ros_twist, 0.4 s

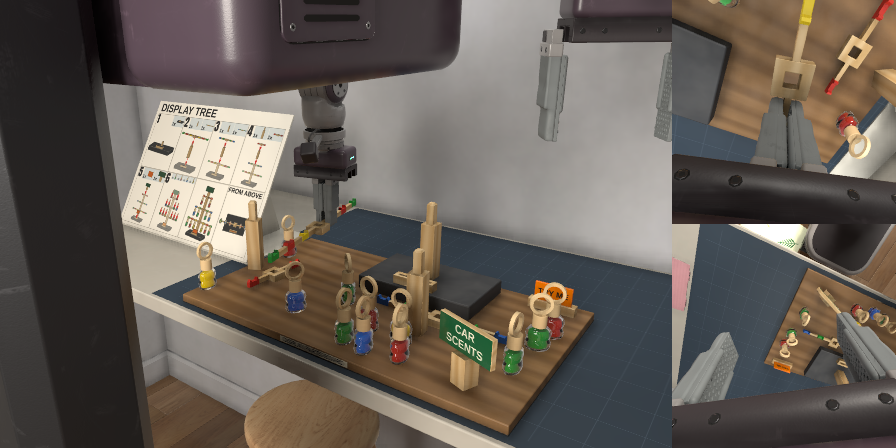R 274 -276 341, 0 0 -100, -56 83 0, 94. L 439 193 119, 1 0 -100, -23 97 0, 5. Base. Camera -295 -415 432, 74 59 -32, 62 -78 -1

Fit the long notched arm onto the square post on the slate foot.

right_twist: {linear: {x: 0.000, y: 0.000, z: 0.000}, angular: {x: 0.00, y: 0.00, z: 0.00}}
right_gripper: {position: 0.094}
left_twist: {linear: {x: 0.081, y: 0.019, z: 0.119}, angular: {x: 0.00, y: 0.00, z: 1.14}}
left_gripper: {position: 0.000}
cmd_vel: {linear: {x: 0.000, y: 0.000}, angular: {z: 0.000}}
